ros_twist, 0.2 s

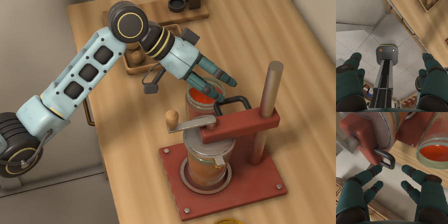R 531 -563 199, 26 -75 -61, 61 62 -50, 36, tips 19 -26 131, 19 26 131, -19 27 131, -19 -27 131. L 461 -92 345, 0 0 -100, 0 -100 0, 112, tips 19 66 131, 19 -66 131, -19 -66 131, -19 66 131. Camera -98 -801 954, 54 30 -78, 49 -87 0

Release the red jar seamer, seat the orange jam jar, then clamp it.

right_twist: {linear: {x: -0.035, y: 0.105, z: 0.155}, angular: {x: 0.00, y: 0.00, z: 0.00}}
right_gripper: {position: 0.037}
right_thumb: {thumb_x: 0.000, thumb_y: 0.000, thumb_z: 0.000}
right_index: {index_x: 0.000, index_y: 0.000, index_z: 0.000}
right_middle: {middle_x: 0.000, middle_y: 0.000, middle_z: 0.000}
right_ring: {ring_x: 0.000, ring_y: 0.000, ring_z: 0.000}
left_twist: {linear: {x: -0.001, y: 0.002, z: 0.000}, angular: {x: 0.00, y: 0.00, z: 0.00}}
left_gripper: {position: 0.112}
left_thumb: {thumb_x: 0.000, thumb_y: 0.000, thumb_z: 0.000}
left_index: {index_x: 0.000, index_y: 0.000, index_z: 0.000}
left_middle: {middle_x: 0.000, middle_y: 0.000, middle_z: 0.000}
left_ring: {ring_x: 0.000, ring_y: 0.000, ring_z: 0.000}
